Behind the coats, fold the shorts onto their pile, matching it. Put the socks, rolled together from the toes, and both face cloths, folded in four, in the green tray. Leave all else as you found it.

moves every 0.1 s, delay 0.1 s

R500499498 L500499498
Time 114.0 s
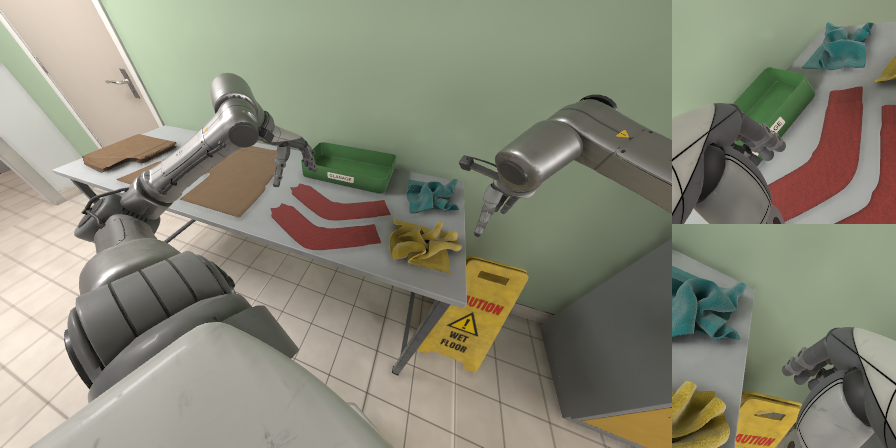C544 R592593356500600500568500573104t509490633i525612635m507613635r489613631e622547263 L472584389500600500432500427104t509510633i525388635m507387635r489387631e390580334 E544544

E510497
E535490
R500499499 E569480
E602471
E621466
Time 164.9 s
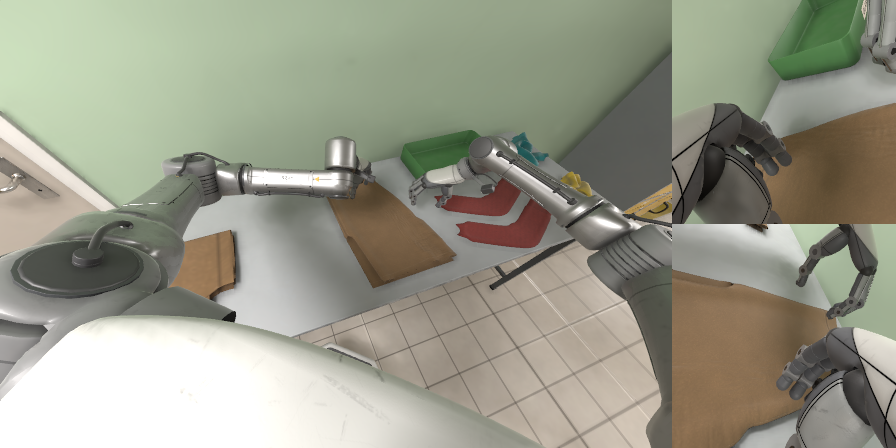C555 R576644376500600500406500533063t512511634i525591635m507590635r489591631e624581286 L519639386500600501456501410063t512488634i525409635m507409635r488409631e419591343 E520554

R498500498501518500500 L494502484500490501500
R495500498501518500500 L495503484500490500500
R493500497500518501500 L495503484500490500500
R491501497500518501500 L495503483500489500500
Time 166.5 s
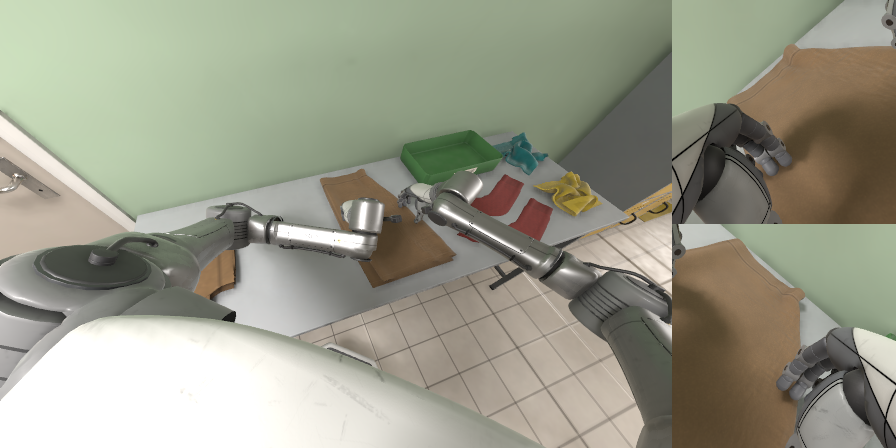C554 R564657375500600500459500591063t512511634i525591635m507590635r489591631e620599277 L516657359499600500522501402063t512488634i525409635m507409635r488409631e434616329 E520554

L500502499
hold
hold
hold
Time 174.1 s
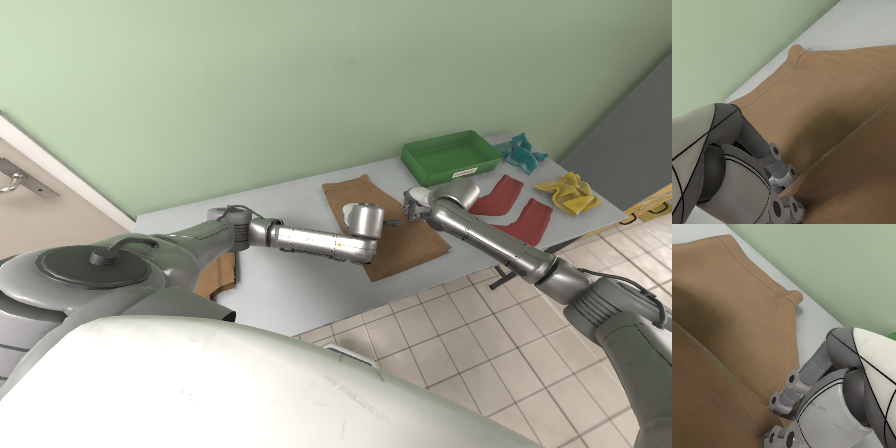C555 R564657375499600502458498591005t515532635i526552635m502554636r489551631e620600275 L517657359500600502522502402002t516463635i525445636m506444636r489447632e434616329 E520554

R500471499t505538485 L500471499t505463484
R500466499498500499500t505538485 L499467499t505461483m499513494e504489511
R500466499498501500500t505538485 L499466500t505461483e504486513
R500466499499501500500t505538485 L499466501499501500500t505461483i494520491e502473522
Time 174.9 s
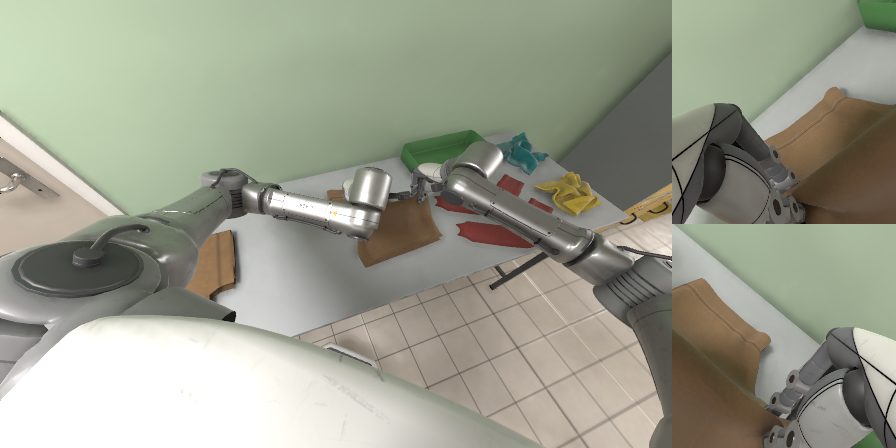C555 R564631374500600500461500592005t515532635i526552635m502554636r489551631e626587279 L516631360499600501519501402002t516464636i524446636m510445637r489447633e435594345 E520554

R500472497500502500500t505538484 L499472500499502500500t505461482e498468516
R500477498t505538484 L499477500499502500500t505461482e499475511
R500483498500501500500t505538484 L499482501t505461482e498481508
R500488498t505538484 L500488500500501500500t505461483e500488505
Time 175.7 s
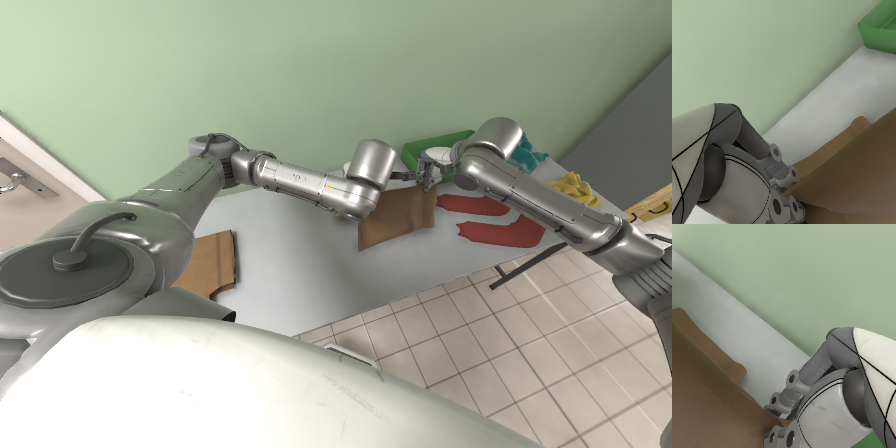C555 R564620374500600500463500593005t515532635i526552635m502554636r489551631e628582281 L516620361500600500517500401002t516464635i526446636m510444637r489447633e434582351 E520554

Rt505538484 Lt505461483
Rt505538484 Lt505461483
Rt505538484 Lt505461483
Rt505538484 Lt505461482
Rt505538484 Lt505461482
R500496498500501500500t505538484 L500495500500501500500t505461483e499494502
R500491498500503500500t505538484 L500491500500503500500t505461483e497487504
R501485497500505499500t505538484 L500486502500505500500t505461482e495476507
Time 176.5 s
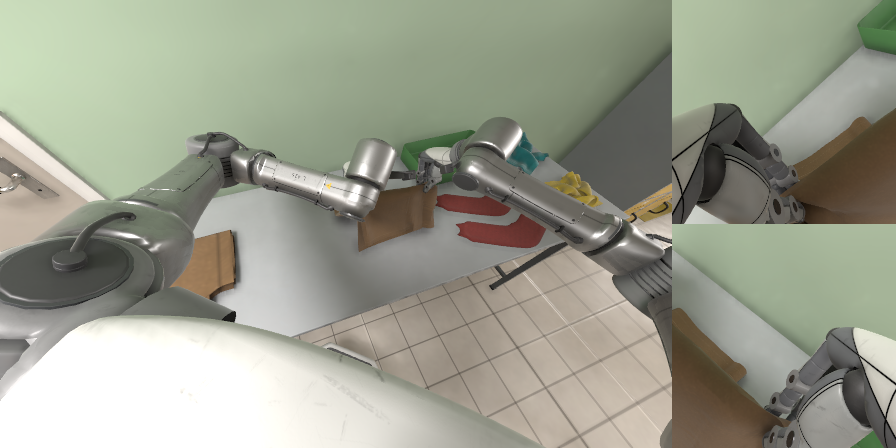C555 R564620373500600500464500593005t515532635i526552635m502554636r489551631e628582281 L516619361500600500516500401002t516464636i526446636m510444637r489447633e434581351 E520554

R501481495500506499500t505538484 L499482503500506500500t505461482e493467509
R501476493500508500500t505538484 L499476506500508499500t505461483e490457509
R502472492500509500500t505538484 L500472509500509499500t505461483e488450508
R502471492500511500500t505538484 L500471511500511500500t505461482e488458504
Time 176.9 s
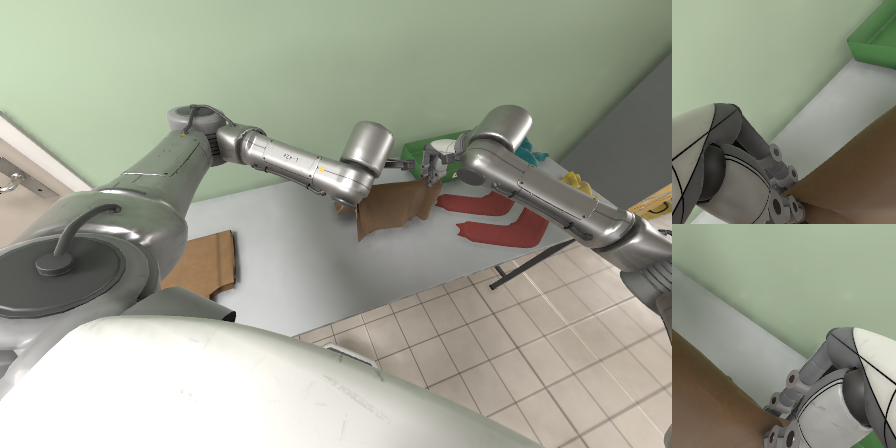C555 R565610371500600500475500597005t515532635i526552635m502554636r489551631e629578281 L516610364500600500504500400002t516464636i526446636m510444637r489447633e430563355 E520554

R502473491500512500500t505538484 L500472511500512500500t505461482e487469501
R502476491500512500500t505538484 L501476512500513499500t505461482
R501479491500512499500t505538485 L502479513500512499500t505461482
R501481491500512499500t505538485 L503481513500512500500t505461482
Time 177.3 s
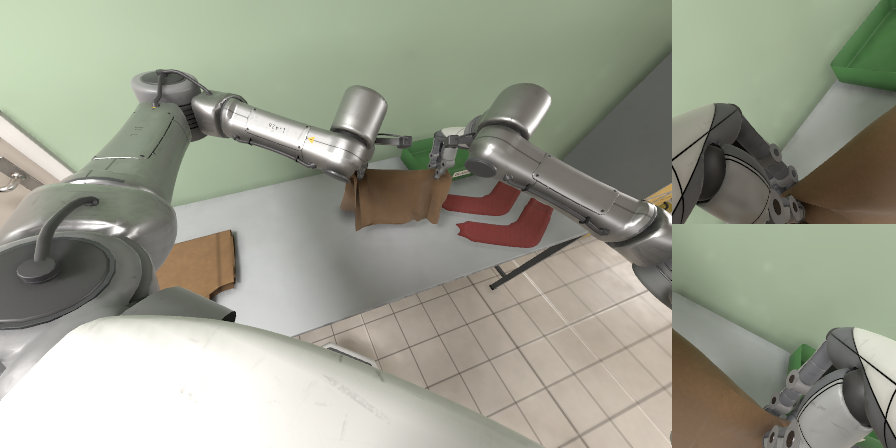C555 R566600368500600500492500600005t515532635i526552635m502554636r489551631e630574282 L517600369500600500487500401002t516464635i526446636m510444637r489447633e424553355 E520554

R501483491499513500500t505538484 L504482513500512500500t505461482
R502484491499513500500t505538484 L505483513500513500500t505461482e493497498
R501485491500512500500t505538484 L505485513500513500500t505461483
R500486492500512500500t505538484 L505487513500512499500t505461483
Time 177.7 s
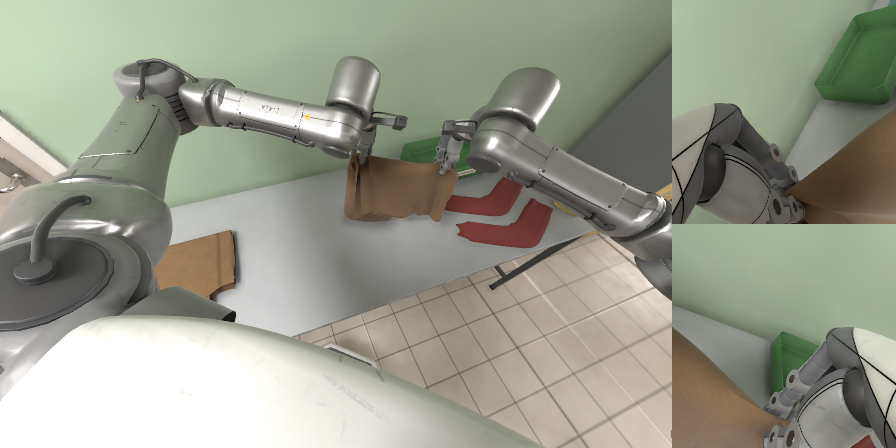C555 R567595365500600500510500599005t515532635i526552635m502554637r489551631e629572284 L519595375499600500469500405002t516464636i526446636m510444637r489447633e421551354 E520554

R501488492500512500500t505538484 L506488513501512499500t505461483
R501488493500513499500t505538484 L506488513501513499500t505461483
R500490494500513499500t505538485 L506489512500513500500t505461483
R499491494499512500500t505538485e496488509 L506490512500512500500t505461483
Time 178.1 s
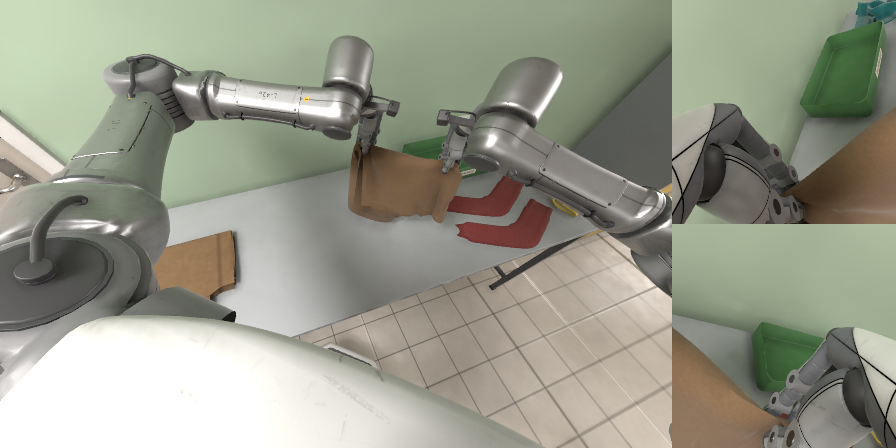C555 R567590362500600500528500596005t515532635i526552635m502554637r489551631e627570287 L521590381500600500452500412002t516464636i526446636m510444637r489447633e420548353 E520554

R499492494499512500500t505538484e499480508 L507492511500512500500t505461483
R500491495500512500500t505538484e500475507 L508492511500512499500t505461483
R500492495500512500500t505538484e500475506 L509491511500512499500t505461483
R499492495500513500500t505538484e498475507 L510492511501512500500t505461483
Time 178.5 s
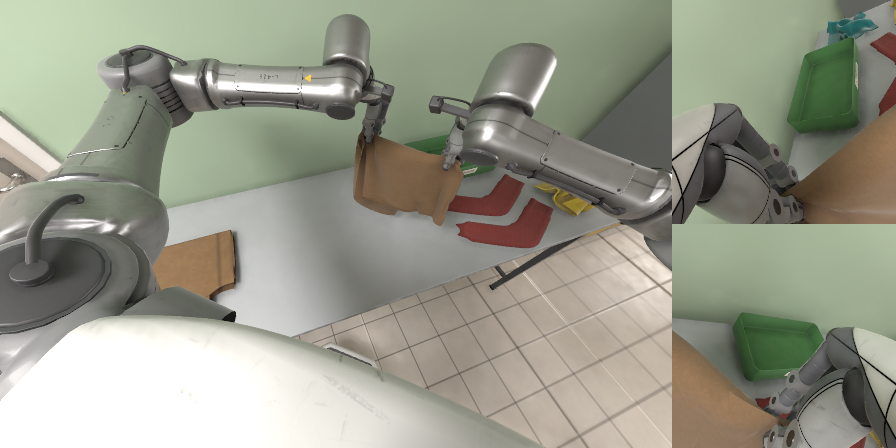C555 R567587361500600500542500591005t515532635i526552635m502554637r489551631e627563289 L524587386500600500440500420002t516464636i526446636m510444637r489447633e420546353 E520554

R499493495500513500500t505538484e497475507 L512493512501512500500t505461483
R499493495500512500500t505538484e497475506 L512493512500512499500t505461483
R499494495499512500500t505538484e494476508 L513493512500513499500t505461483
R499494496499512500500t505538484e494477508 L514494511501513500500t505461483
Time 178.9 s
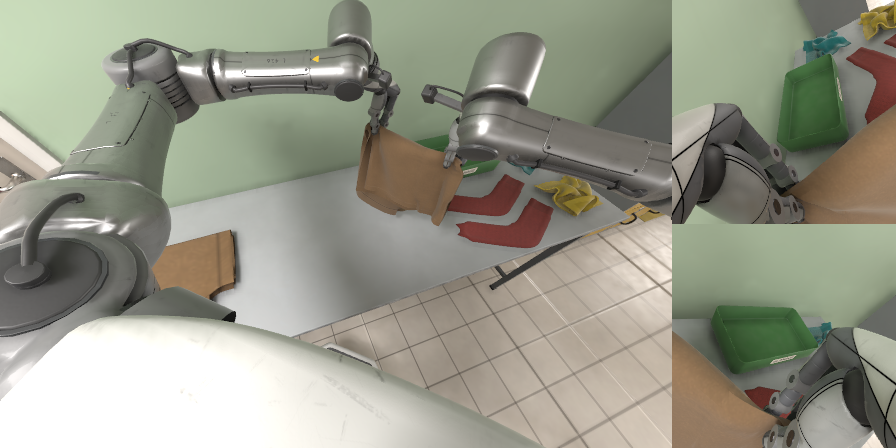C555 R567585359500600500560500580004t516532635i526552635m502554637r489551631e626550291 L530584392500600499425500434002t516464636i526446636m510444637r489447633e424544354 E520554

R499494496500512500500t505538484e493477507 L514494512501512500500t505461483e510500503
R499496496500511499500t505537484e493481506 L513496510500511500500t505461483e516499504
R498496497500510500500t505537484e493485506 L512496508500509500500t505461483e515498503
R499497498500507500500t505537484e495489504 L509497506500507500500t505461483
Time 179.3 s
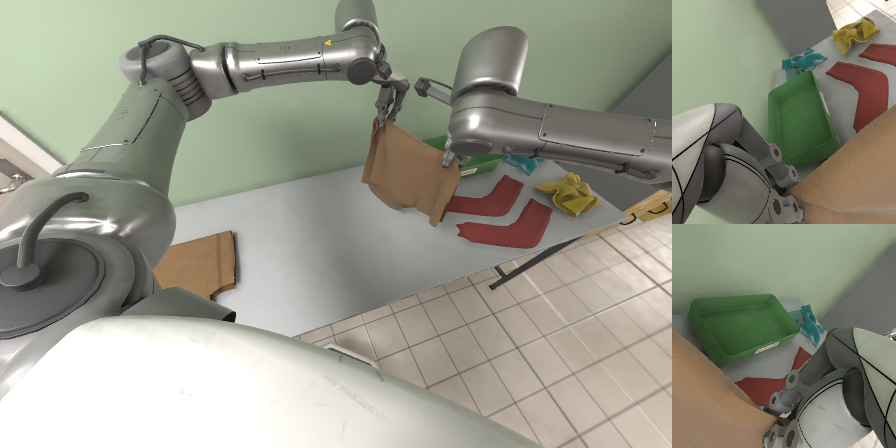C555 R566584358500600500572500570004t516533635i526552635m502554637r489551631e624542294 L535583397500600500415500447002t516464636i526446636m510444637r489447633e430543356 E520554

R499497498500505500500t505537485e496490503 L507497504501505499500t505461483
R500498497500503500500t505537485e498493501 L504498502501503499500t505461483
Rt505537485 Lt505461483
Rt505537485 L499499499500500500500t505461483
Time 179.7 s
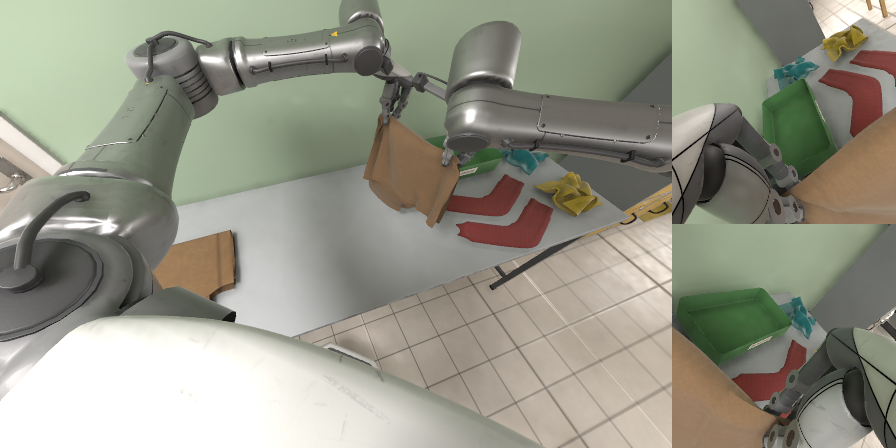C555 R566583358500600500575500566004t516533635i526552635m502554637r489551631e623538294 L537583398501600500413501451002t516464636i526446636m510444637r489447633e432543356 E520554

Rt505537485 Lt505461483
Rt505537485 Lt505461483
Rt505537485 Lt505461483
Rt505537485 Lt505461483
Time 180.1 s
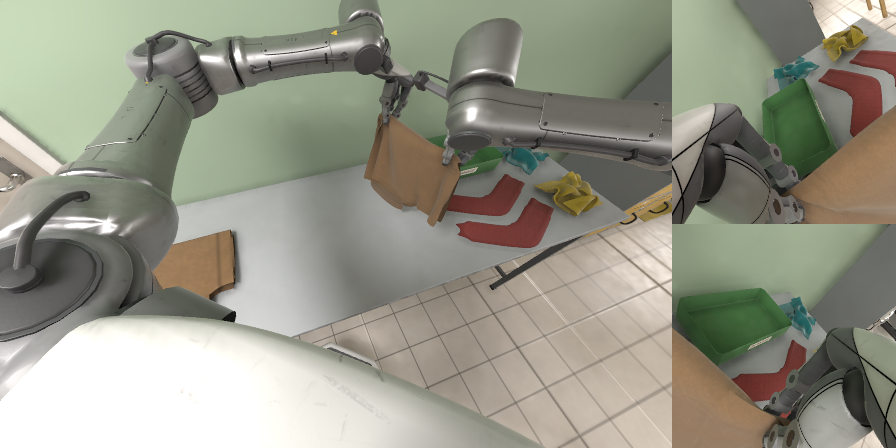C555 R566583358500600500575500566004t516533635i526552635m502554637r489551631e623539294 L537583398501600500413500451002t516464636i526446636m510444637r489447633e432543356 E520554

R500499498t505537485 Lt505461483
Rt505537485 Lt505461483
R500499498t505537485 Lt505461483
Rt505537485 Lt505461483
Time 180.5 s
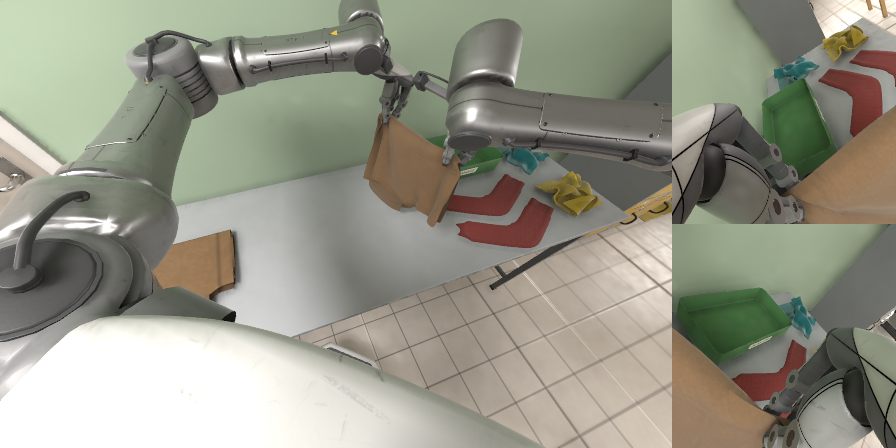C555 R566583358500600500575500566004t516533635i526552635m502554637r489551631e623539294 L537583398501600500413500451002t516464636i526446636m510444637r489447633e432543356 E520554

Rt505537485 Lt505461483
Rt505537485 Lt505461483
Rt505537485 Lt505461483
Rt505537485 Lt505461483
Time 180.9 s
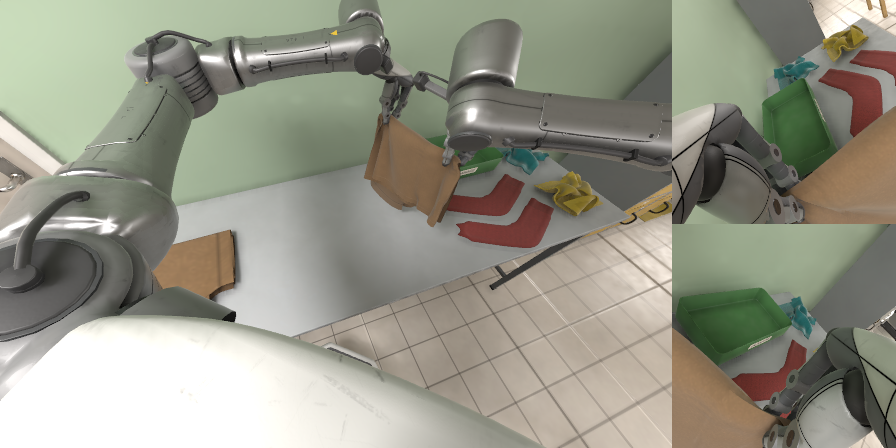C555 R566583358500600500575500566004t516533635i526552635m502554637r489551631e623539294 L537583398501600500413500451002t516464636i526446636m510444637r489447633e431543356 E520554

Rt505537485 Lt505461483
Rt505537485 Lt505461483
Rt505537485 Lt505461483
Rt505537485 Lt505461483
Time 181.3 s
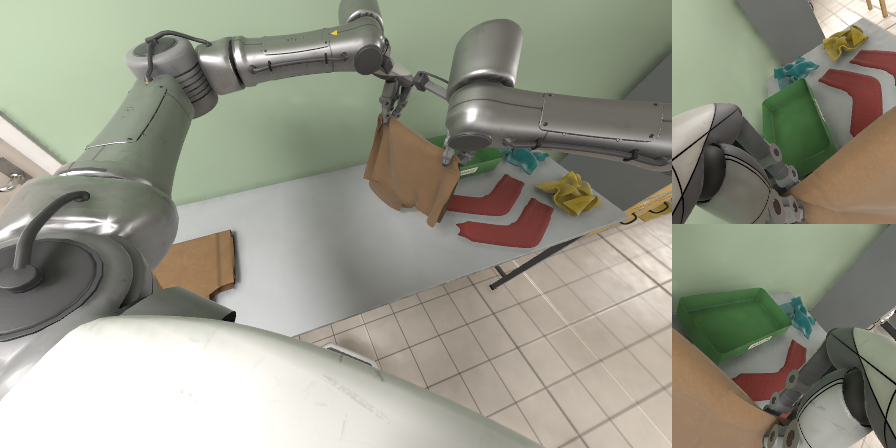C555 R566583358500600500575500566004t516533635i526552635m502554637r489551631e623539294 L537583398501600500413500451002t516464636i526446636m510444637r489447633e432543356 E520554

Rt505537485 Lt505461483
Rt505537485 Lt505461483
Rt505537485 Lt505461483
Rt505537485 Lt505461483 B498501500
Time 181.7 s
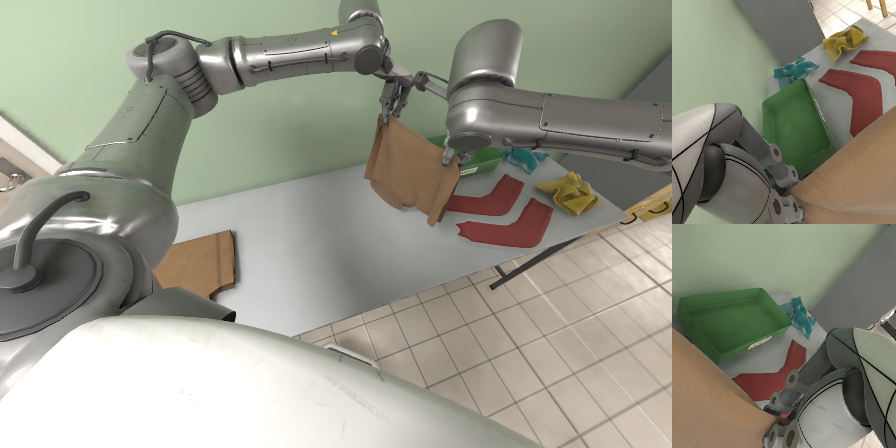C555 R566583358500600500575500566004t516533635i526552635m502554637r489551631e623539294 L537583398501600500413500451002t516464636i526446636m510444637r489447633e432543356 E520554

Rt505537485 Lt505461483 B493504499
Rt505537485 Lt505461483 B487507497
Rt505537485 Lt505461483 B479511495
Rt505537485 Lt505461483 B472515494
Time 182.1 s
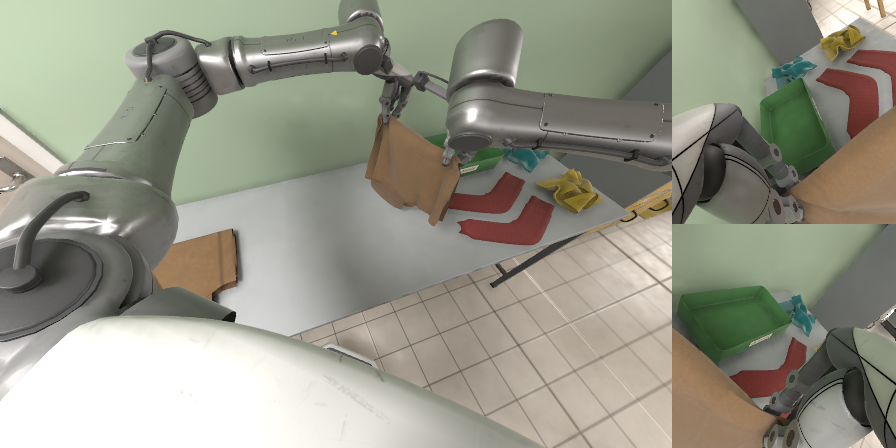C555 R566583357500600500575500566004t516533635i526552635m502554637r489551631e622538293 L537583398500600500413500451002t516464636i526446636m510444637r489447633e430543355 E520554

Rt505537485 L498497497t505461483 B466519493
Rt505537485 Lt505461483 B460522492
Rt505537485 Lt505461483 B454525491
Rt505537485 Lt505461483 B449528490
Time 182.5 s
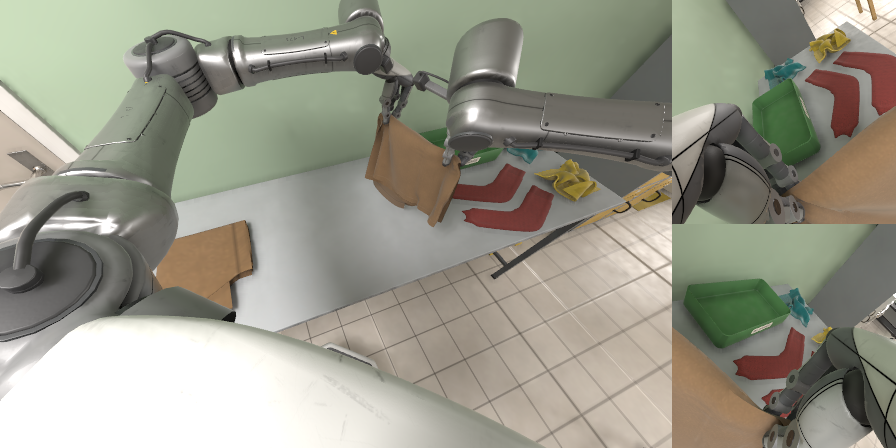C555 R566583357500600500575500566004t516533635i526552635m502554637r489551631e624538296 L537583398500600500413500451002t516464636i526446636m510444637r489447633e432543357 E520554

Rt505537485 Lt505461483 B446530489
Rt505537485 Lt505461483 B442532488
Rt505537485 Lt505461483 B438534488
Rt505537485 Lt505461483 B436535487
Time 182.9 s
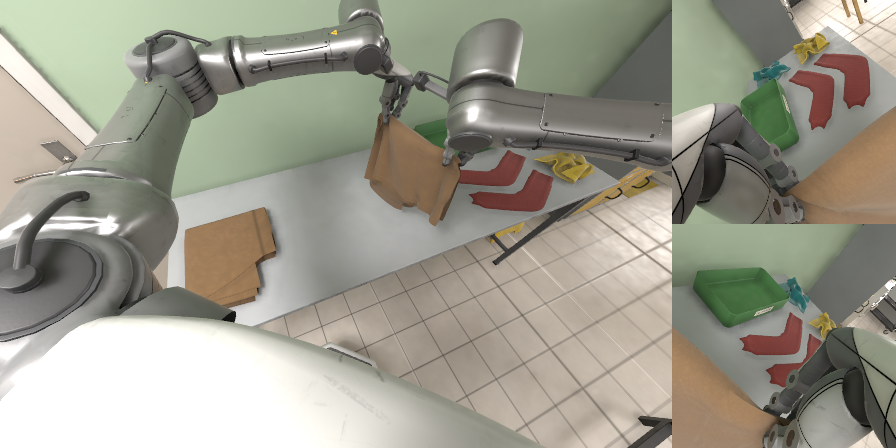C555 R566583358500600500575500566004t516533635i526552635m502554637r489551631e623539294 L537583398500600500413500451002t516464636i526446636m510444637r489447633e431543356 E520554

Rt505537485 Lt505461483 B435536487
Rt505537485 Lt505461483 B434536487
Rt505537485 Lt505461483 B434536487
Rt505537485 Lt505461483 B435536487
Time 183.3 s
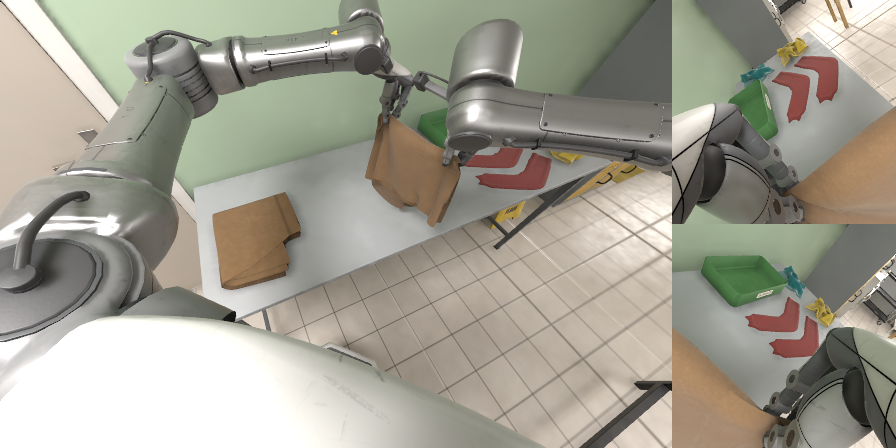C555 R566583358500600500575500566004t516533635i526552635m502554637r489551631e625539297 L537583398501600500413500451002t516464636i526446636m510444637r489447633e434543359 E520554

Rt505537485 Lt505461483 B437535487
Rt505537485 Lt505461483 B439534487
Rt505537485 Lt505461483 B442532488
Rt505537485 Lt505461483 B446530489
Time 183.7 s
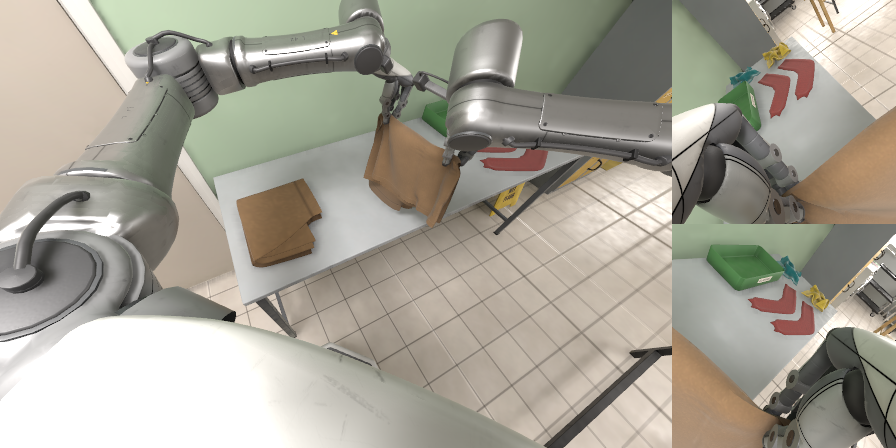C554 R566583358500600500575500566004t516533635i526552635m502554637r489551631e623539294 L537583399501600500413501451002t516464636i526446636m510444637r489447633e432543357 E520554

Rt505537485 Lt505461483 B451527490
Rt505537485 Lt505461483 B456524491
Rt505537485 Lt505461483 B461521492
Rt505537485 Lt505461483 B467518494
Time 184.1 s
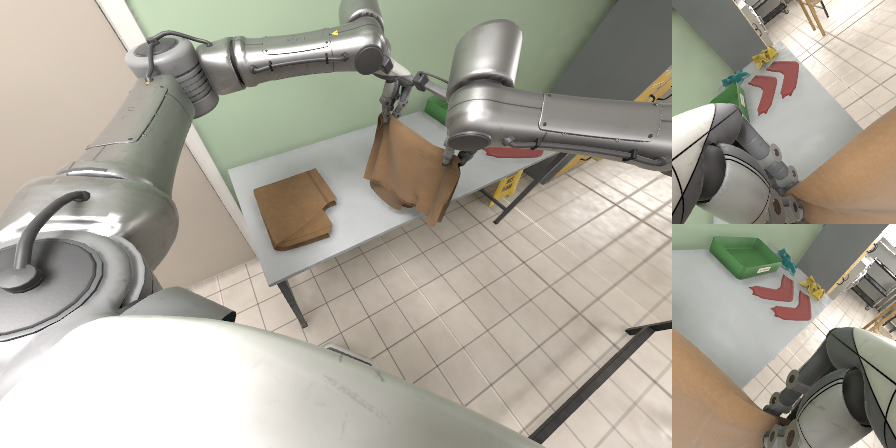C554 R566583358500600500575500566004t516533635i526552635m502554637r489551631e623539295 L537583399501600500413501451002t516464636i526446636m510444637r489447633e432543357 E520554

Rt505537485 Lt505461483 B473515495
Rt505537485 Lt505461483 B480511496
Rt505537485 L501499499t505461483 B487507497
Rt505537485 Lt505461483
